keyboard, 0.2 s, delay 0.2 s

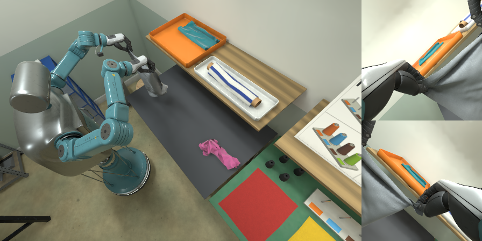R -241 609 660, 28 93 25, 69 -38 62, 0, tips 13 50 120, 22 51 124, 3 53 125. L -381 607 848, 32 93 20, -79 38 -48, 0, tips 14 -42 125, 22 -53 126, 4 -48 126. Base. Camera 1073, -11 86 50, 99 13 0

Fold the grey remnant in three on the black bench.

-
